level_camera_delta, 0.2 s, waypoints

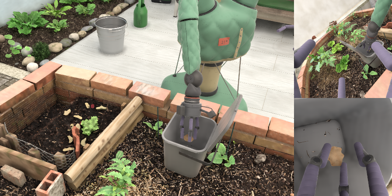R 200 888 909, -3 87 -50, -5 -50 -87, 48. L 590 516 1118, -81 7 -59, -59 5 81, 102. Camera 1034, 2 60 80, 100 -3 0

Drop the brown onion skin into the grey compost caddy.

R500499500500499500519 L500500500500500500500
